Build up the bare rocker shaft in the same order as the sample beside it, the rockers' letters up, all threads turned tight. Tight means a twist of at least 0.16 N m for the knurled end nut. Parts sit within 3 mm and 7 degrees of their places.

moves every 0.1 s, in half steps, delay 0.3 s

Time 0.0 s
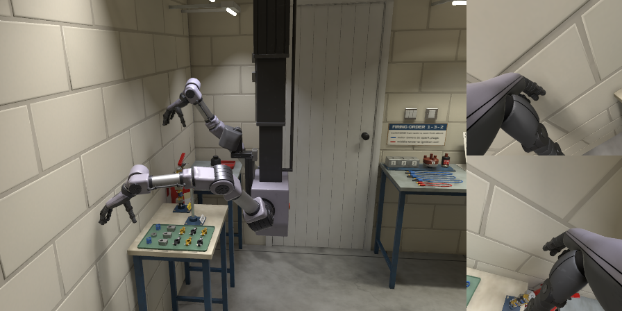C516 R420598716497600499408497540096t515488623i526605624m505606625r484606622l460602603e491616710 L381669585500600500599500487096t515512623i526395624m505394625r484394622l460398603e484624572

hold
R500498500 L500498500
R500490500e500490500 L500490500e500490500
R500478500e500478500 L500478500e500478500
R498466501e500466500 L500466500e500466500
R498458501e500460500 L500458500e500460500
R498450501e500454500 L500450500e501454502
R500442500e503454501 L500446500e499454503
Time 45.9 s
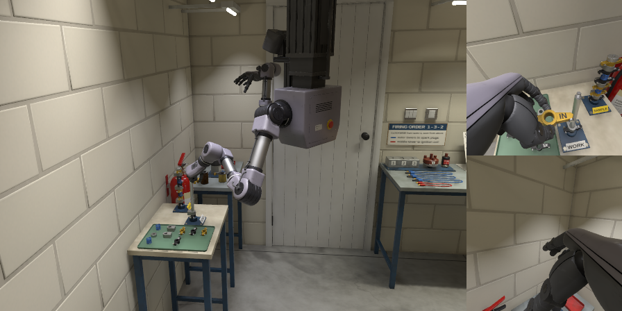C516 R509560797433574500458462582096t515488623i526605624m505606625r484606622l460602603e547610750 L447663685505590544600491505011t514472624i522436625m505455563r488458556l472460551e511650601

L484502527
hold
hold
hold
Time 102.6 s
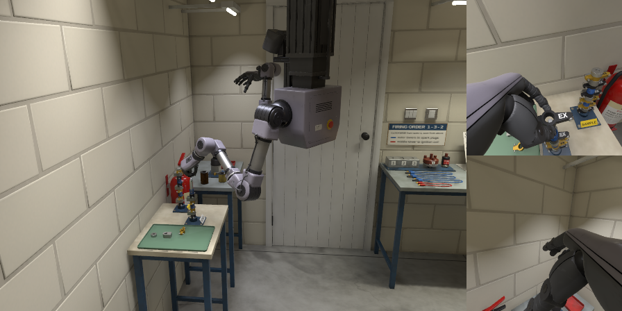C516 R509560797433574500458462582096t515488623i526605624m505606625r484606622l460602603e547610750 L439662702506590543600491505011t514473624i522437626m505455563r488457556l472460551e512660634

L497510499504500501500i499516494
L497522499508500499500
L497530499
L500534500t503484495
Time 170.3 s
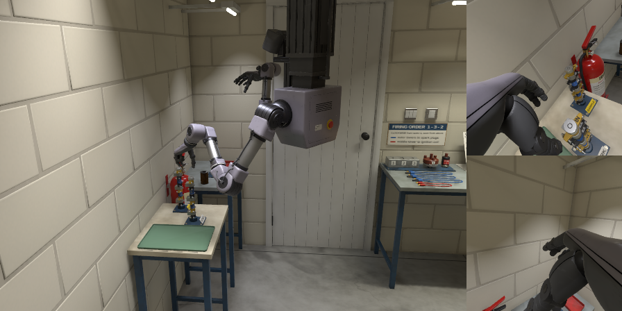C516 R509560797433574500458462582096t515488623i526605624m505606625r484606622l460602603e547610750 L435648699507599511584500445070t515495624i525409625m505411625r489460566l473462559e491650628

L501508504498484501500t500493500i500505500m500505500
L504518507494470502500
L508526512492458503500t500495500i500505500m500505500
L508530512490450501500t500496500i500502500m500501500
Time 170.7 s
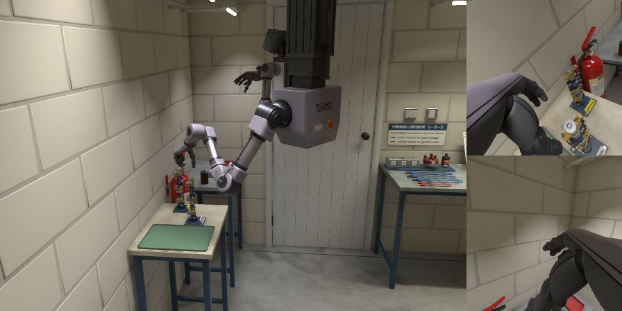C516 R509560797433574500458462582096t515488623i526605624m505606625r484606622l460602603e547610750 L436648699508599512584500446069t515495624i524411625m505411625r489460566l473462559e491649627

L509530514490446501500t500488500i500506500m500505500r500500498l500500498
L509532514490446501500t500500501i500501500m500500501r500501500l500501500
L511532513488446502500t500503500i500501500m500501500r500500501
L510530511488448502500r500500501l500500501
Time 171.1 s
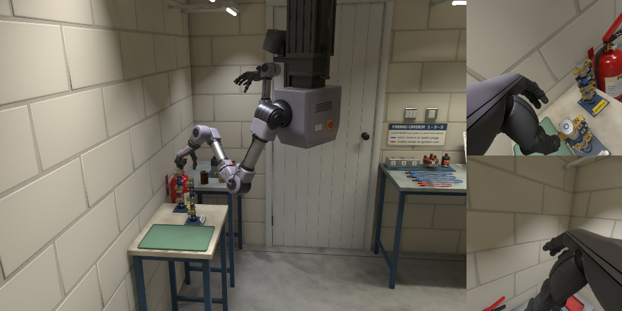C516 R509560797433574500458462582096t515488623i526605624m505606625r484606622l460602603e547610750 L437653701504599509596498471056t515488624i524416625m505417625r489460566l473462559e503657647

L508524512491456503500
L505520509492466503500
L502512506496480501500
hold
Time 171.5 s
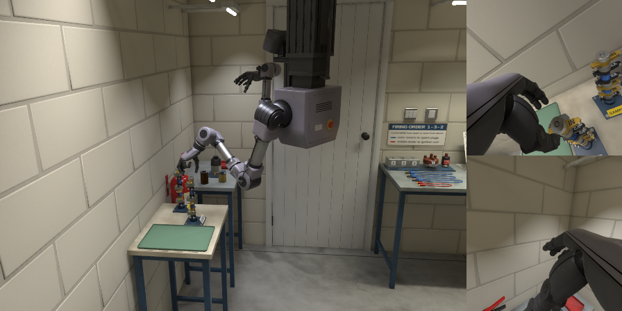C516 R509560797433574500458462582096t515488623i526605624m505606625r484606622l460602603e547610750 L438659703501600503600498509054t515488624i524418625m505418625r489460566l473463559e516657665

hold
hold
L500520500t500497500i500502500m500501500
L500538500t500494500i500505500m500505500
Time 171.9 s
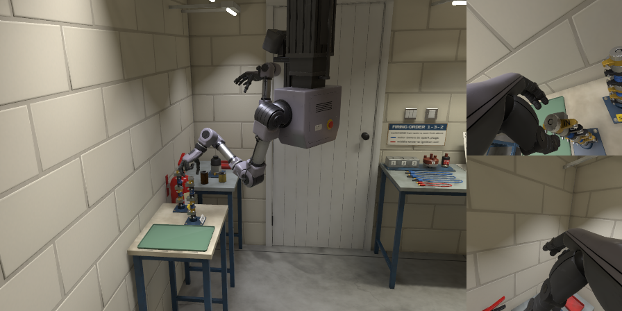C516 R509560797433574500458462582096t515488623i526605624m505606625r484606622l460602603e547610750 L439662704500600500597500526055t515488624i524418625m505418625r489460566l473462559e519656670

L502532499t500491500i499508500m500508500
L500516500t500489500i499510500m500511500
Lt500489500i499511500m500511500
Lt500491500i500505500m500510500
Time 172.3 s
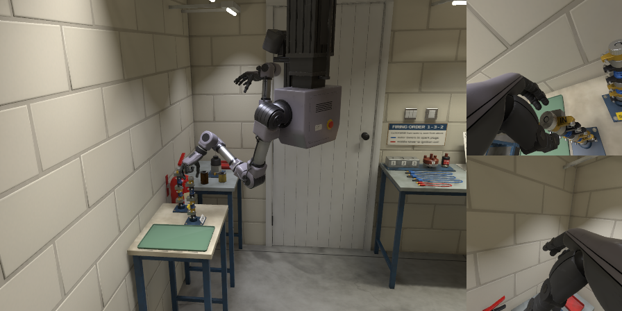C516 R509560797433574500458462582096t515488623i526605624m505606625r484606622l460602603e547610750 L439667704500600500597500526048t515485624i523422625m505421625r489460566l473462559e520657668

Lt500498500i500505500m500504500
Li500501500
Lt501488497i499507499m500505498r500500498l500500499
L500500500t502476492i499512496m500511495r500500497l500500497
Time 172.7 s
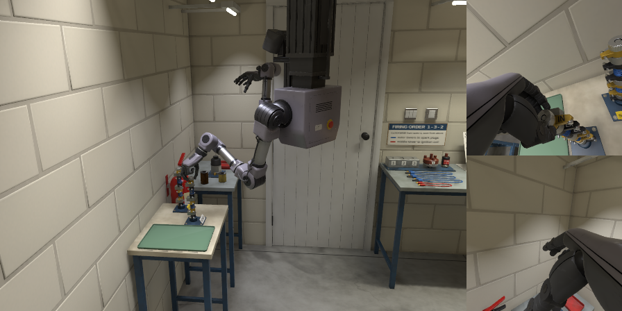C516 R509560797433574500458462582096t515488623i526605624m505606625r484606622l460602603e547610750 L439668704500600500597500526026t515474624i522432625m505434625r489460566l473462559e520657667

Lt503471489i499514495m500513494r500500497
Lr500500497
L500498500500502500500t503471489i499515495m500515494r500500497l500500498
L500498500500516500500r500500497l500500498
L503498501500530500500r500500497l500500498
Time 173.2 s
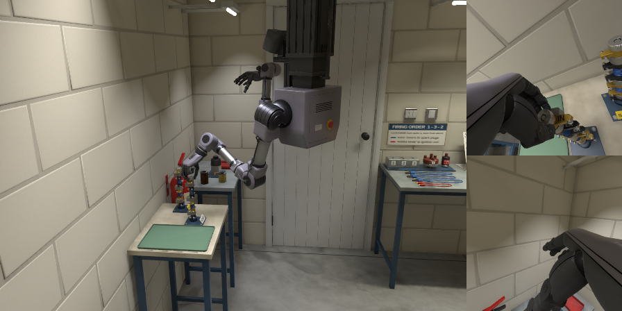C516 R509560797433574500458462582096t515488623i526605624m505606625r484606622l460602603e547610750 L439668705500600500597500526021t515472624i522436625m505435624r489460563l473462557e521657667

L505500503500538500500r500499497l500499498
L506500504500538500500
L506500504500536500500t500472489i499517495r500499498l500499498
L508500504500534500500
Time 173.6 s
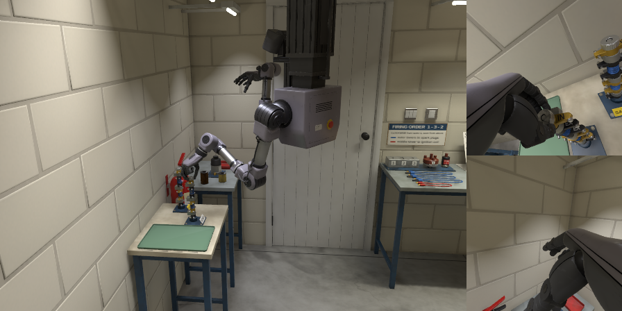C516 R509560797433574500458462582096t515488623i526605624m505606625r484606622l460602603e547610750 L439668704500600500599500512020t517471624i522435625m505435625r489460559l473462554e521658664

L507500502502528499500
L505500503501522497500t498474490i499517494m500517493r500499499l500499499
L504500501499514498500
hold
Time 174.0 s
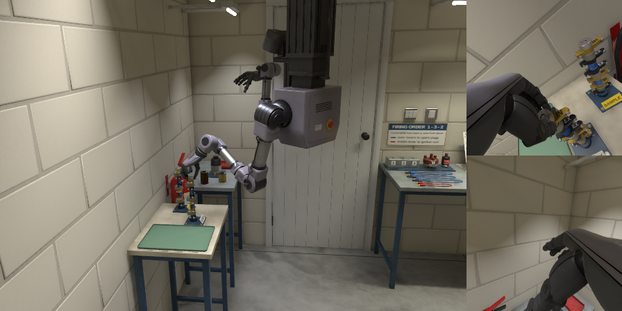C516 R509560797433574500458462582096t515488623i526605624m505606625r484606622l460602603e547610750 L440668705499600499599501489019t519469623i522435625m505434625r488459557l473461552e521660660

Lt497475490i499514495m500519492r500499499l500499499
hold
L506500498499506498500
L504500494499536498500
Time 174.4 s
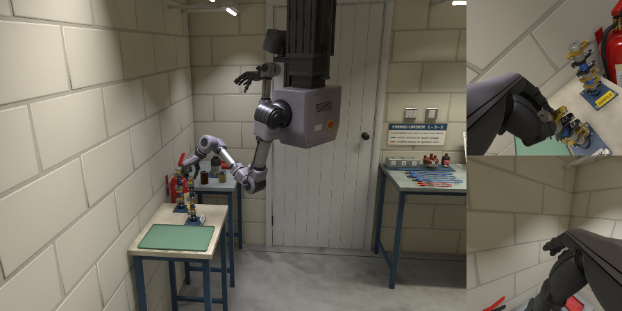C516 R509560797433574500458462582096t515488623i526605624m505606625r484606622l460602603e547610750 L440668705499600500598501479018t518468623i522437625m505433626r488458556l472460551e520660657

L503500491499566498500
L503498489499560498500t497476490m500520491
L501498489499534498500
L499498490500514500500t494479491
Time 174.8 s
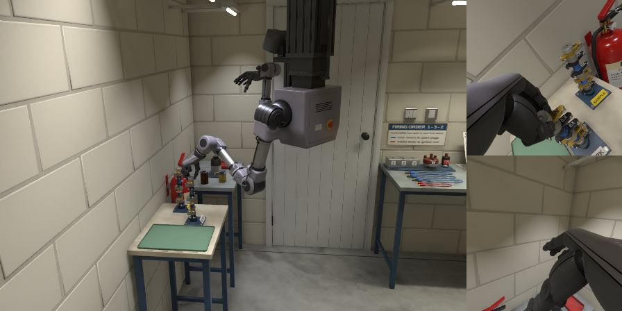C516 R509560797433574500458462582096t515488623i526605624m505606625r484606622l460602603e547610750 L440668706500600500593500463016t518468623i522439624m505433626r488457555l472459551e519660655

hold
Lt493479491i499510496m500521490
hold
Lt496485494i500507497m500516493
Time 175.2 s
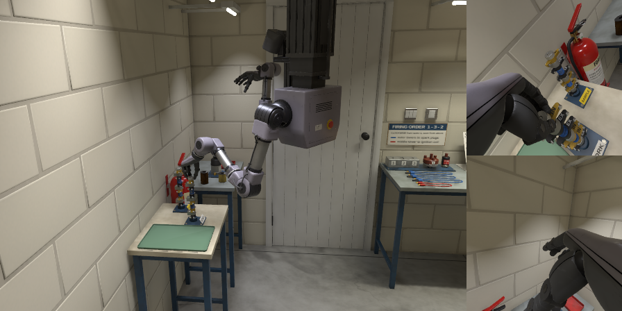C516 R509560797433574500458462582096t515488623i526605624m505606625r484606622l460602603e547610750 L441668706500600501582501443014t519466623i522440624m505433626r488457555l472459551e513660645

L496498489t498495498i500502499m500506498
L492498490t500501500i500499500m500500501
L491498491m500499500
L489498493t499500500i500499500
L492498494t498499500m500499500
Lt497500499i500499500m500497500
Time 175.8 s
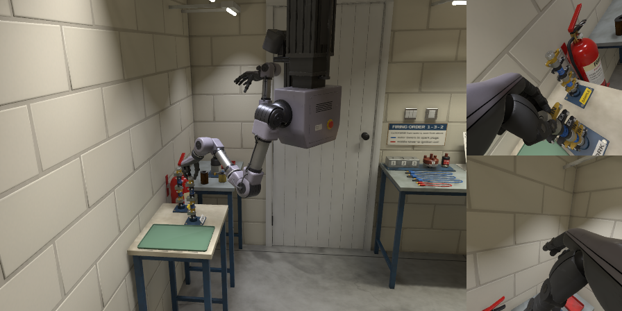C516 R509560797433574500458462582096t515488623i526605624m505606625r484606622l460602603e547610750 L440668705500600501582501443017t521468623i522438624m505432626r488457555l472459551e513660644

L496496495t495506499i501493500m500494499r500501503l500501502
Lt493511500i501487500m500492499r500503506l501502505
Lt493516500i502484500m500490499r500502507l501503506
Lt496512501i501490501m500494500r500502506l500502506
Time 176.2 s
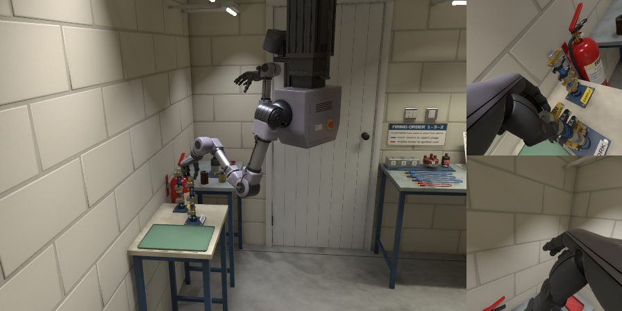C516 R509560797433574500458462582096t515488623i526605624m505606625r484606622l460602603e547610750 L440668705500600500582500443023t521472624i522436625m505430626r488457555l472459551e512660644

Lt500505501r500500505
Lr500500503
L500500500500496500500t501495500i500502500m500502500r500500502l500500501
L497500499500476500500t500492500i500505500m500505500l500500501
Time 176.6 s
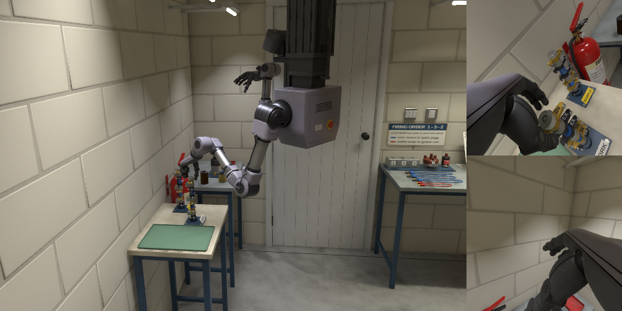C516 R509560797433574500458462582096t515488623i526605624m505606625r484606622l460602603e547610750 L439667704500600500582500443052t514487624i523420625m505420625r489460564l473463558e511660644

L497500499500452500500t500490500i499508500m500508500
L500500500500440500500t500489500i499510500m500510500
L502502499500436500500t500491500i499511500m500511500
L503502497498444501500t501494498i500504499m500503499r500500499
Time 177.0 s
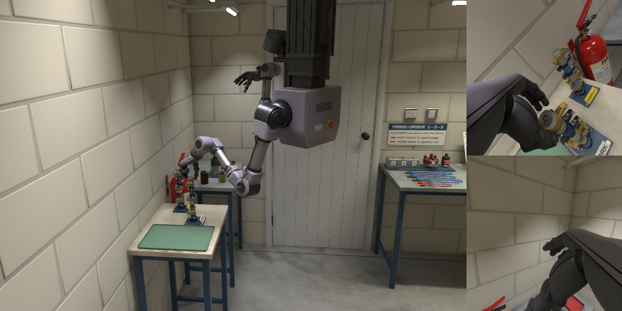C516 R509560797433574500458462582096t515488623i526605624m505606625r484606622l460602603e547610750 L439667704500600500591500458040t515480624i523425625m505425625r489460566l473463559e514660649

L502500499498452501500t502484495i500506498m500505497r500500497l500500498
L502502499500470500500t503478492i499508497m500507496
L500500500500482500500t503475491i499512496m500509496r500500497l500500497
Lt504475491i499513496m500509497r500500497
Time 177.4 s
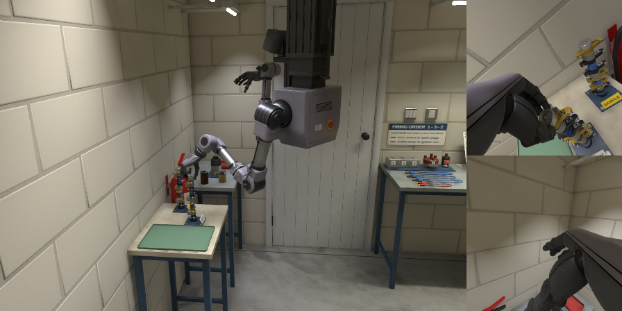C516 R509560797433574500458462582096t515488623i526605624m505606625r484606622l460602603e547610750 L439667704500600500600500493025t515473624i522433625m505433625r489460565l473463559e519660658

Lt505473490i499516495m500511496l500500498
Lm500512496r500500497l500500498
Lt506472489r500499497l500500498
L500500500t506473490i499515496m500510496l500500498
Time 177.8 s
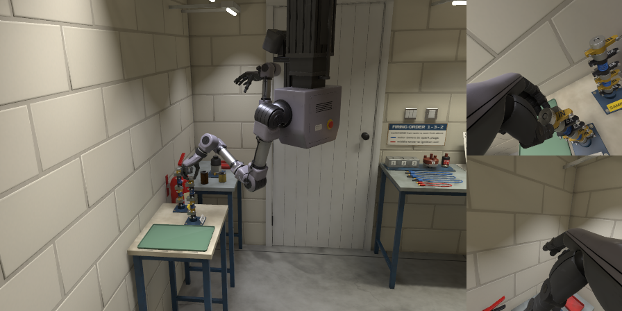C516 R509560797433574500458462582096t515488623i526605624m505606625r484606622l460602603e547610750 L440668704500600500600500505021t513470623i522433624m505435623r489460561l473463556e521659662

Lt505475492i499514497m500509497r500499498l500499498
Lt505474491i499514496m500510497r500499498l500499498
Lt506472489i499516495m500511496
L501500497500502500500r500499499l500499499
L501500497500514500500t506471489m500512495r500499499l500499499
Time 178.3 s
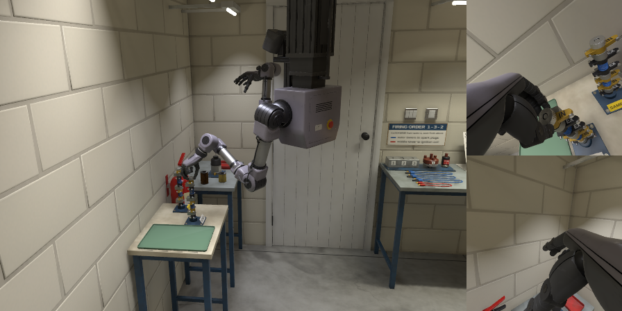C516 R509560797433574500458462582096t515488623i526605624m505606625r484606622l460602603e547610750 L440668704500600500600500505021t513470624i522434625m505436624r488459558l473462553e521659662

L502500499500526500500
L503500501500532500500l500499499
L503500503500536500500
L502500506500538500500
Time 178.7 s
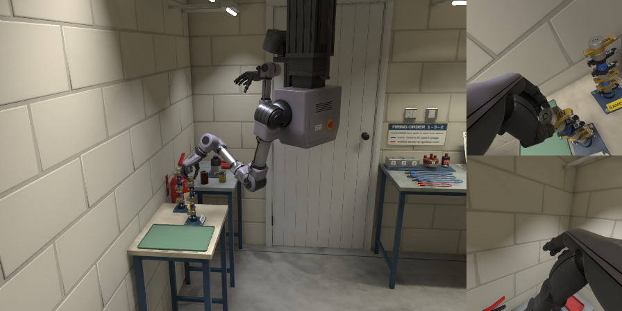C516 R509560797433574500458462582096t515488623i526605624m505606625r484606622l460602603e547610750 L440667704500600500600500500020t514470624i522433625m505436624r488458556l472461552e521659661

L503500508502540499500t501473489i498519494
L503500509502542499500
L506500511502542499500
L506500511501538497500
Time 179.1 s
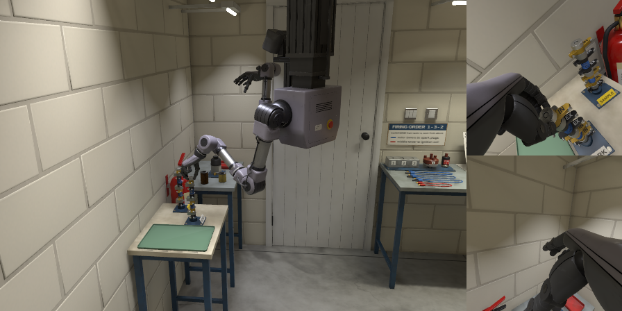C516 R509560797433574500458462582096t515488623i526605624m505606625r484606622l460602603e547610750 L440668703500600499597500476020t518469624i522432625m505436624r488457556l472460551e519660655

L506500513501532497500t499474489
L508500510502520499500
L508500510504510499500
Lt498473489i499518494m500512494
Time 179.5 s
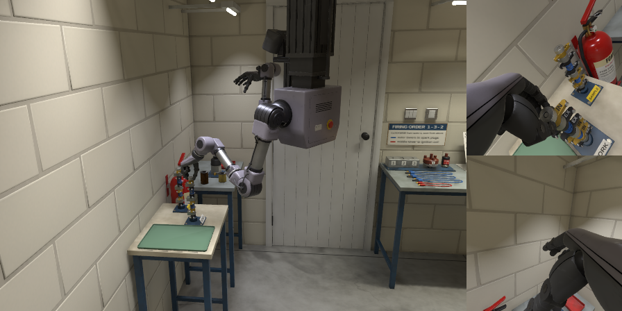C516 R509560797433574500458462582096t515488623i526605624m505606625r484606622l460602603e547610750 L439668703499600499587500450019t518469624i522432625m505437624r488457556l472460551e514660646

hold
L506500506502504499500
L506500504502514499500
L505500503499526498500t501474490i499515495m500516493
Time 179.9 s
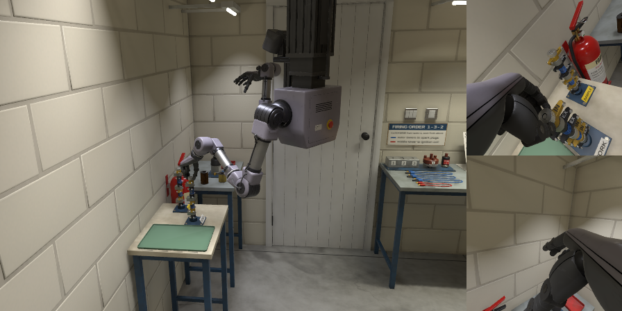C516 R509560797433574500458462582096t515488623i526605624m505606625r484606622l460602603e547610750 L440668704500600499582500443020t516470624i522433625m505435624r488457556l472460551e512660644

L504500499499530498500
L504500499502526499500
L504500499502516499500
L504500501
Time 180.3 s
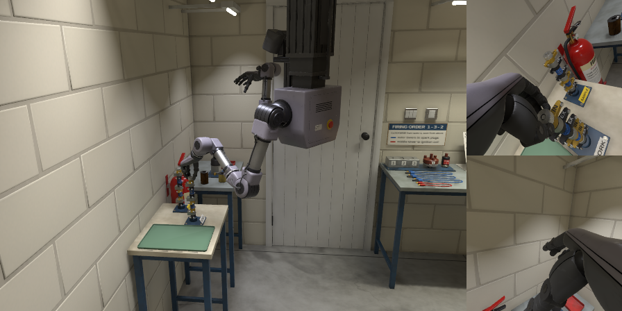C516 R509560797433574500458462582096t515488623i526605624m505606625r484606622l460602603e547610750 L440668704500600500577500436020t514469624i522434625m505433624r488457556l472460551e510659641

hold
hold
L500500500t499481493i499511497m500513495
L498500501t500493498i500504499m500505498
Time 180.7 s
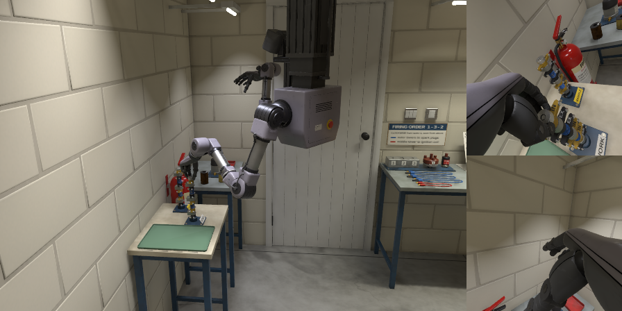C516 R509560797433574500458462582096t515488623i526605624m505606625r484606622l460602603e547610750 L440668704499600500568500427020t516469624i522435625m505433624r488457556l472460551e507658636

L494500502499496498500t500501500i500499500m500499500
L492498501500492500500
L494498500500480500500i500499500m500498500
L496498499500470500500t499499499i500498500
L498498501500478500500t499500499i500497500m500497500
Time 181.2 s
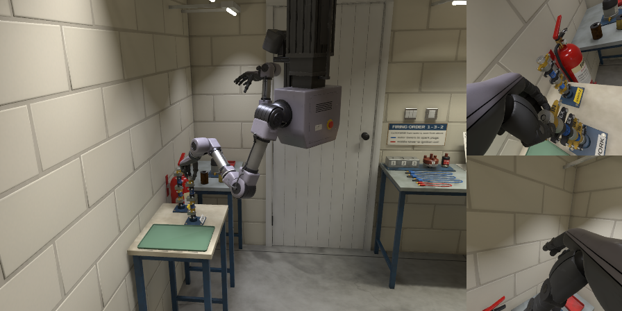C516 R509560797433574500458462582096t515488623i526605624m505606625r484606622l460602603e547610750 L440668704500600500569500428022t516471624i522434625m505433624r488457556l472460551e507658637

Lt499506499i501493500m500493500r500501503l500501502
Lt500510500i501491501m500491501r500502506l501502505
Lt499510501i501494501m500494501r500503507l501502506
Lt500505501i500497500m500498501r500501506l500501505
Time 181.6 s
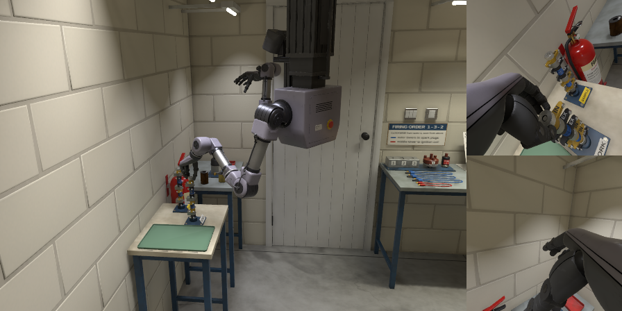C516 R509560797433574500458462582096t515488623i526605624m505606625r484606622l460602603e547610750 L439667704501600500579500439027t515474624i522432625m505431624r488457556l472460551e510659641

L500500500500496500500t500497500i500503499m500502500r500500505l500500504
L497500499500470500500t500491500i499506500m500506500r500500503
L499502498500444500500t500489500i499509500m500508500
L502502499498432501500t500490500i500504500m500510500
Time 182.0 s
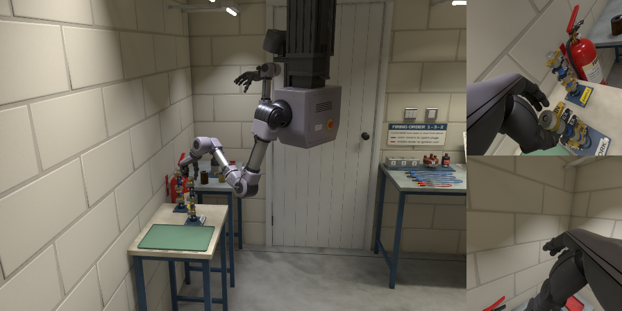C516 R509560797433574500458462582096t515488623i526605624m505606625r484606622l460602603e547610750 L439667704500600500580500440045t515484624i523424626m505423625r489460563l473462557e510659642

L503500497498430501500t500497500i500505500m500505500
L501500497498440501500t500501500i500501500m500501500
L501500497498452501500t501492498i500505499m500502499r500500499l500500499
L502502499498470501500t502481494i499509497m500507496r500500497l500500497
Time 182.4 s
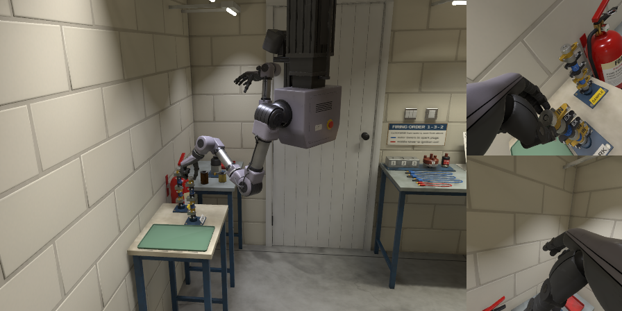C516 R509560797433574500458462582096t515488623i526605624m505606625r484606622l460602603e547610750 L439667704501600500597499475026t514474624i522432625m505433625r489460566l473462559e518660656

L502500499500486500500t503476492i499512496m500510495
Lt503479493i499513496m500508497r500500497
L500500500t503482495i499513497m500506499r500500497l500500498
Lt503483495m500505499l500500498
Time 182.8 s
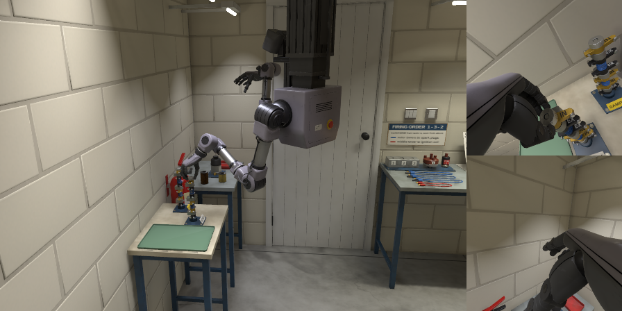C516 R509560797433574500458462582096t515488623i526605624m505606625r484606622l460602603e547610750 L439667703500600500600500503022t514472624i522433625m505435624r489460565l473462558e520659662

L500500500t503484495i499512497r500500497l500500498
Lt503483495r500499497l500499498
L502500499t504481494i499513496m500506498l500499498
L502500499500502500500t504480494r500499498l500499498
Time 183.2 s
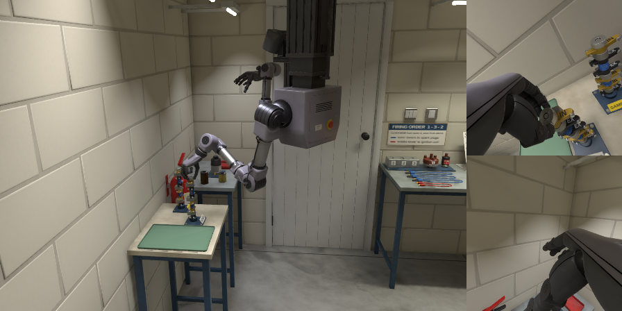C516 R509560797433574500458462582096t515488623i526605624m505606625r484606622l460602603e547610750 L439667703500600500600500505020t514471624i522433625m505437624r489460561l473462555e521659662

L502500499500514500500i499514496r500499498l500499498
L502500499500526500500
L502500499500534500500t503481494r500499499l500499499
L501500504500538500500t502480493i499516495m500507497r500499499
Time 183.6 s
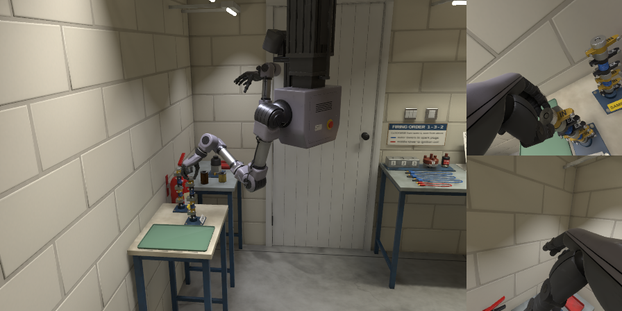C516 R509560797433574500458462582096t515488623i526605624m505606625r484606622l460602603e547610750 L440667703500600500600500504020t514470624i522433625m505437624r488459558l473461553e521659662

L502500506500538500500t501477491i499518494m500508496
L503500509502538499500t501474490i498519494m500509496
L504500511502540499500t501473489i498521493m500509496
L506500513502544499500
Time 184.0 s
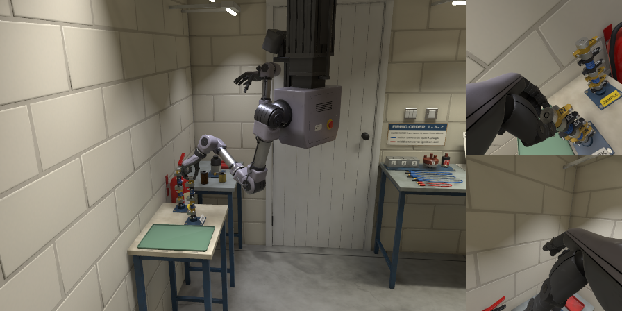C516 R509560797433574500458462582096t515488623i526605624m505606625r484606622l460602603e547610750 L439667703500600499598500479020t517470624i522432626m505438624r488458556l472460551e519660654

L507500515501540497500
L509500516503534497500t504474489i498519494m500508496
L512498517503520497500t505472489i498521494m500510496
L512498517
